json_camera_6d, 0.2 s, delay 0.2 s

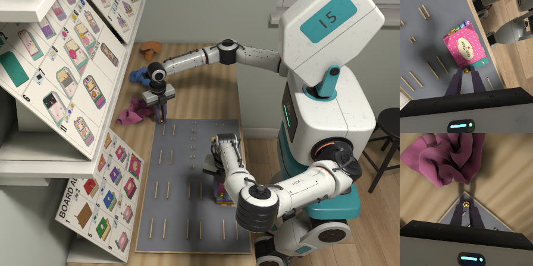R -171 -59 1525, -1 70 71, 86 -36 36, 17. L 76 214 1202, -1 71 71, 94 25 -24, 26. Base. Camera 1863, 1 -70 -71
{"right": {"position": [-0.171, -0.059, 1.525], "rotation": [-0.512, -0.615, 0.599, 0.859, -0.362, 0.362], "gripper": 0.017}, "left": {"position": [0.076, 0.214, 1.202], "rotation": [0.348, -0.662, 0.663, 0.937, 0.252, -0.240], "gripper": 0.026}, "base": [0.000, 0.000, 0.000]}

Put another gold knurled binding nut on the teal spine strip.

{"right": {"position": [-0.171, -0.059, 1.525], "rotation": [-0.513, -0.615, 0.599, 0.858, -0.363, 0.363], "gripper": 0.008}, "left": {"position": [0.076, 0.214, 1.202], "rotation": [0.333, -0.666, 0.667, 0.943, 0.242, -0.229], "gripper": 0.000}, "base": [0.000, 0.000, 0.000]}
